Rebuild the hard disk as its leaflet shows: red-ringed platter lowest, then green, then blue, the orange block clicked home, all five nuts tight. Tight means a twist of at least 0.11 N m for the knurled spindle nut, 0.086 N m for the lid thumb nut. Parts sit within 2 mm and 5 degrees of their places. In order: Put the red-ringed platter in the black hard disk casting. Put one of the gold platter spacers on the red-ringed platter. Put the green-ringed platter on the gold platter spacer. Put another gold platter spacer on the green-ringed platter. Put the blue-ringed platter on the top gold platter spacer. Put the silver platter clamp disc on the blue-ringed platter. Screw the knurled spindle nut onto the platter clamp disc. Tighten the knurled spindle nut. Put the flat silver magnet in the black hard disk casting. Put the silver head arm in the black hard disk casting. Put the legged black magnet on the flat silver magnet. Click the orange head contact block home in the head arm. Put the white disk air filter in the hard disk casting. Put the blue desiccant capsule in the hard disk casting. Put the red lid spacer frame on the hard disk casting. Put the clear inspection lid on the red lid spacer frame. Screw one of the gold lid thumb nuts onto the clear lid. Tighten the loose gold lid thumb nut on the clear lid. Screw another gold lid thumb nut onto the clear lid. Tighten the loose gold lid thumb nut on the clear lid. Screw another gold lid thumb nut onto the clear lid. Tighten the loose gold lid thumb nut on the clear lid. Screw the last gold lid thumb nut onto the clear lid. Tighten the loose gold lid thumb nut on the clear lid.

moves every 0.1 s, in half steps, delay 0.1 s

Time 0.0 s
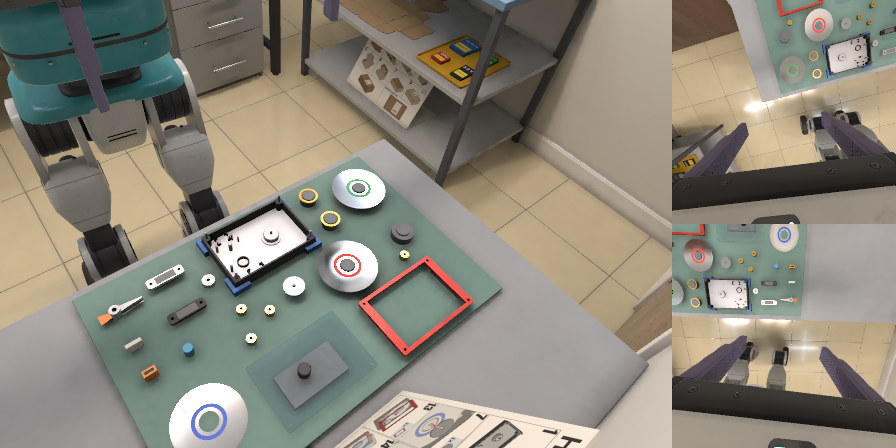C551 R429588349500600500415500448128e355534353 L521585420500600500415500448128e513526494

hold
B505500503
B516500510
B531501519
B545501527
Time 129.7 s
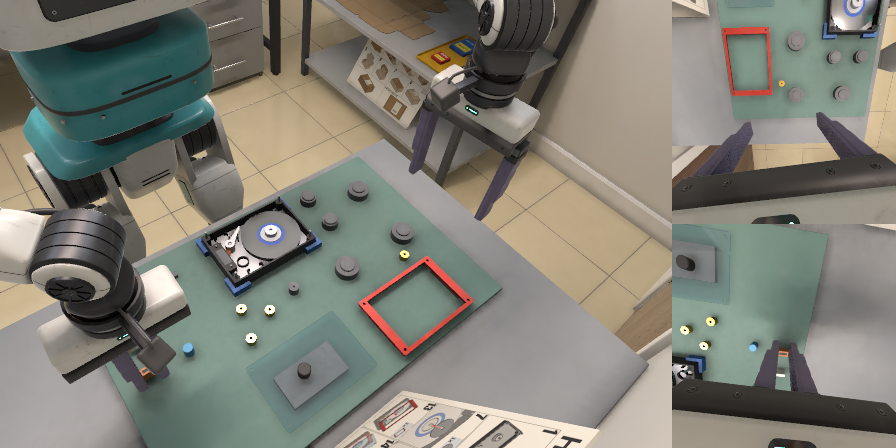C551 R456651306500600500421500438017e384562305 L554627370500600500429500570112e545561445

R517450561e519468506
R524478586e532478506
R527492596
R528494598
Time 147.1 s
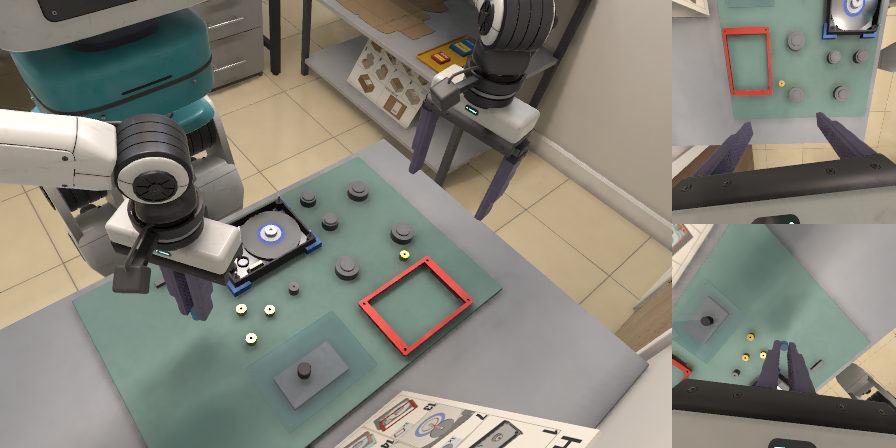C551 R468642326500600500405500532013e399552309 L554627370500600500429500570112e545561445

R521500556500534500500
R522498554501534498500
R524498555501534498500e536486519
R524498555500534500500e541486522
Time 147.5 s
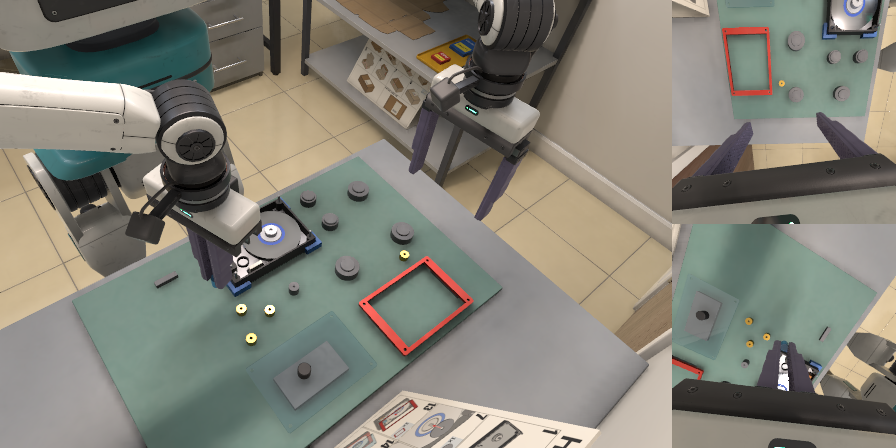C551 R474642340500600500419500559013e409549314 L554627370500600500429500570112e545561445

R522500554500534500500e541492522
R518508546503530499500e535496520
R515516537503524499500e530500517
R507518522500514500500e520506509
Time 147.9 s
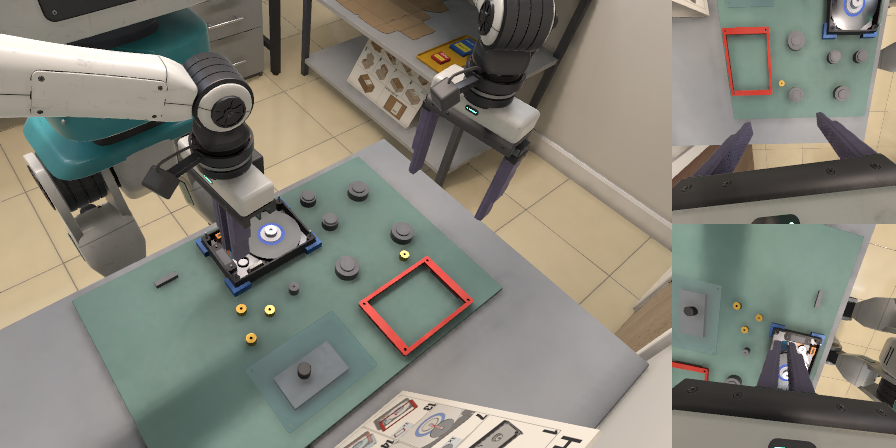C551 R478642350500600500433500575013e416548318 L554627370500600500429500570112e545561445

R503516510
R501512503
R500508500
hold
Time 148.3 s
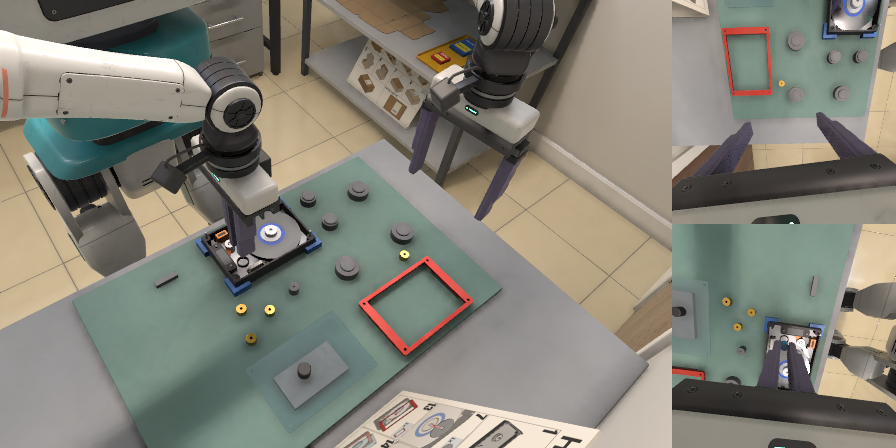C551 R479646353500600500438500579013e419549319 L554627370500600500429500570112e545561445

hold
R500500500500502500500
hold
hold
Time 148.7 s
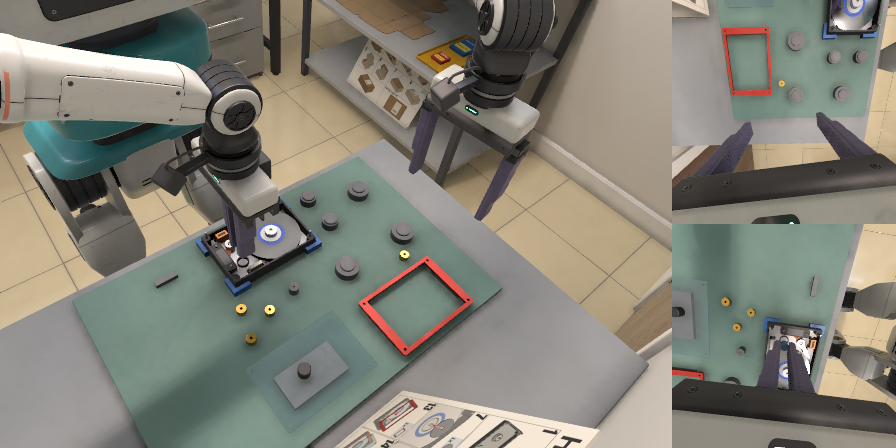C551 R479646353500600500439500579013e419549319 L554627370500600500429500570112e545561445

R500504500
R500510500
R500518500
R502522501
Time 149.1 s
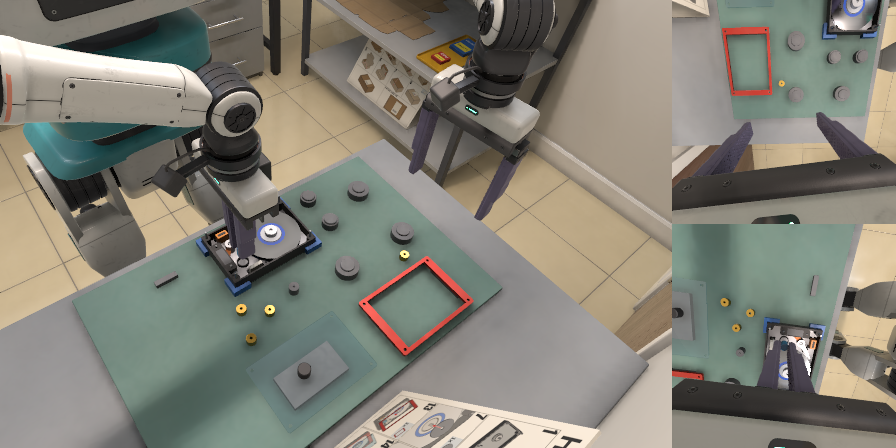C551 R479647353500600500439500579013e419550319 L554627370500600500429500570112e545561445

R502520501
R500518500
R500512500
R500508500
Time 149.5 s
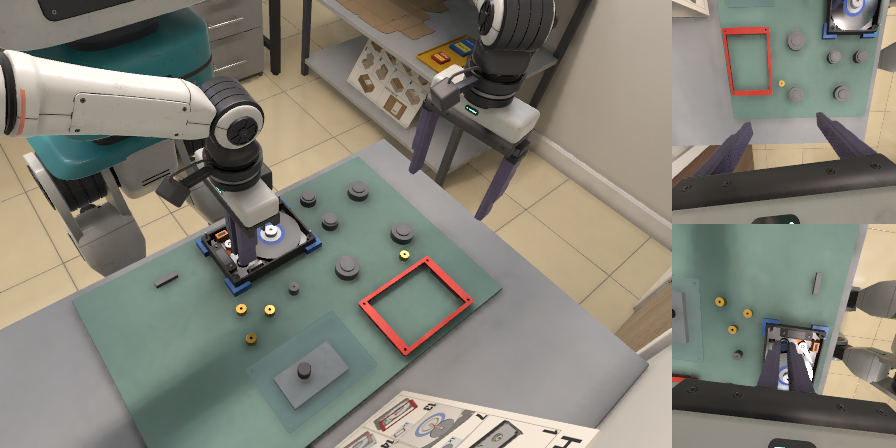C551 R479652353500600500439500579013e420552319 L554627370500600500429500570112e545561445

hold
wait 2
R500500500500500500510
R500500500500500500505
hold
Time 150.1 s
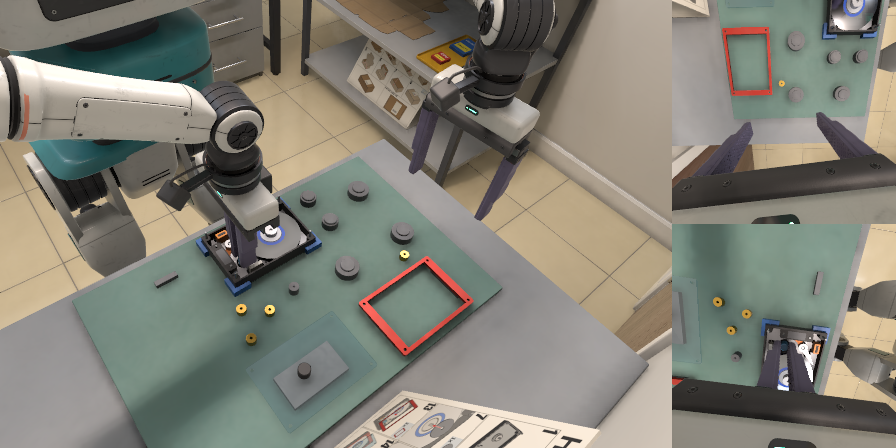C551 R479653353500600500439500579013e421553319 L554627370500600500429500570112e545561445

hold
hold
R501500498
L498506489
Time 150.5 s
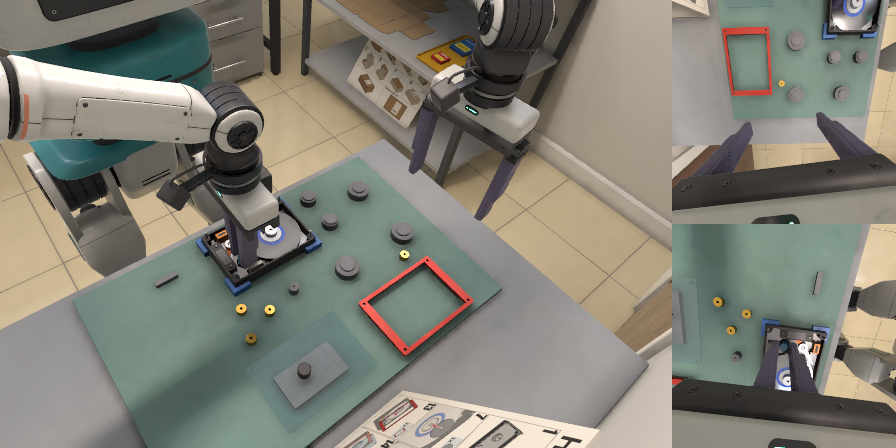C551 R479653353500600500439500579018e420553319 L554627370500600500429500570112e545561445

L491516470500504500500
R499490502 L484528446500506500500
R499474502 L478540427500508500500
R498456487500494500500 L474546415500510500500
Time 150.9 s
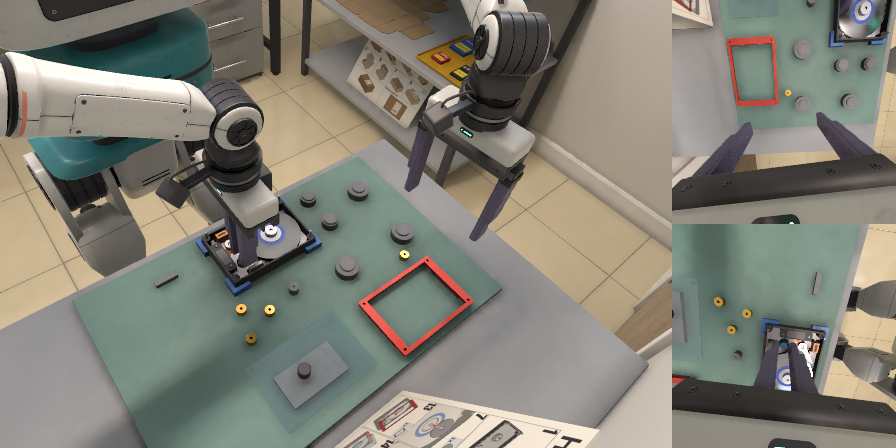C551 R479651354500600500439500579018e420552319 L552632362499600500431500572112e543563438

R494442462500484500500 L473546411498510499500
R491446438500474500511 L475544418499508497500
R490462423500468500500 L479542430499508497500
R490474416500466500500 L486536449
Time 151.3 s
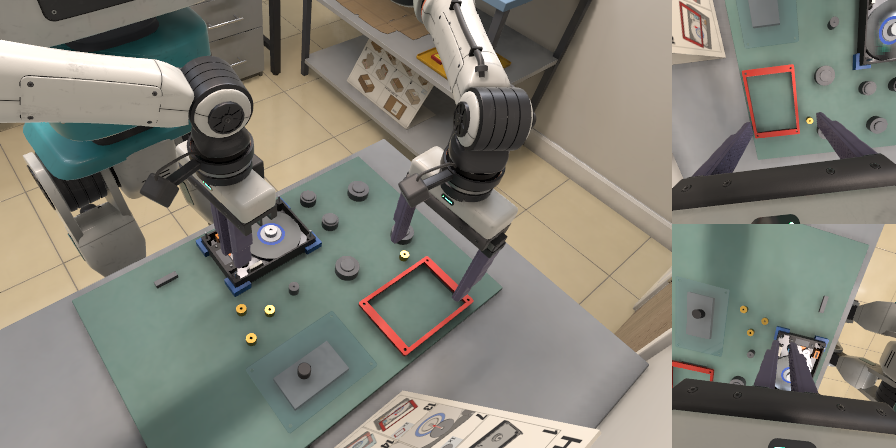C551 R478640344500600500428500569018e413548316 L546642344499600500436499577112e534569419

R488478416499464502500 L493526470498502499500
R488478416499464502500 L498516487498502499500
R491478415500464500500 L499508496
R491478415500464500500 L500504500
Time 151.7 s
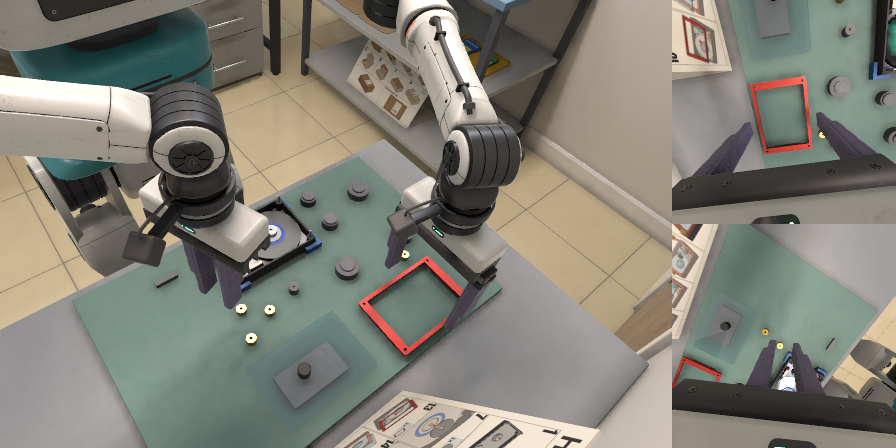C551 R475634323500600501410500545029e403550311 L544647338500600500438500578112e528573411

R488478416498464499500e483500494
R489478420498466499500
R491478427498468499500
R492486442499476502500
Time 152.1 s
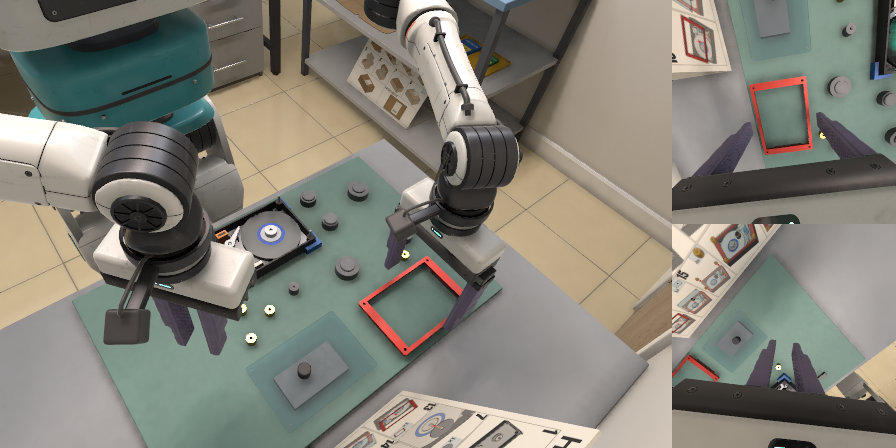C551 R473630307500600501403500523029e399550310 L544647338500600499438500579112e528573411

R497492465499484502500
R499494483498492499500
R501496492498496499500
R499498496
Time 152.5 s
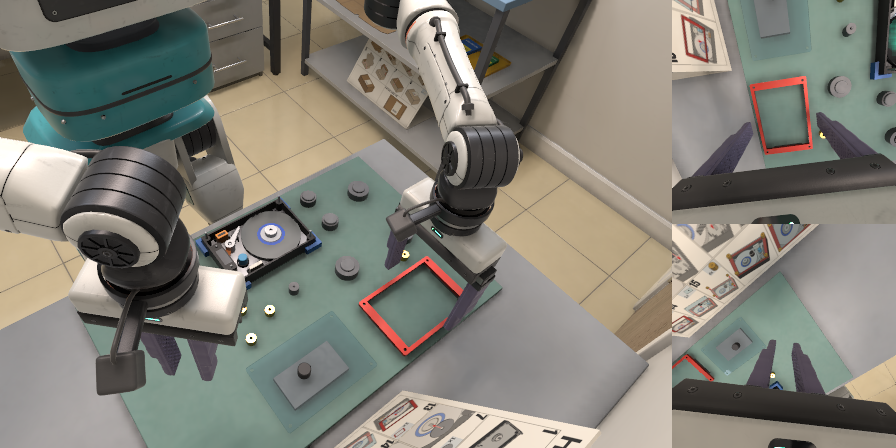C551 R473628300500600500401500513029e399551309 L545647338500600499438500578112e529573411

hold
hold
hold
L501514498
L501526498e494504492
